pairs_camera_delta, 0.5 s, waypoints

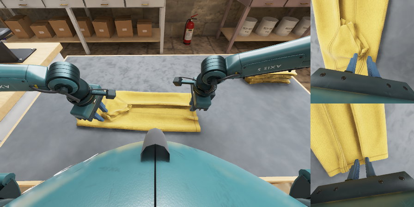R 154 10 520, 0 47 88, 5 -88 47, 18. L -203 42 482, 7 49 87, -20 86 -47, 28. Base. Head 0 52. Camera 1282, 0 -62 -79

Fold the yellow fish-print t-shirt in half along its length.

R: position x=+0 y=+0 z=-16 rotation rx=-9.0 ry=-0.3 rz=-0.8 | L: position x=-2 y=+6 z=-20 rotation rx=-7.6 ry=-5.4 rz=-1.4
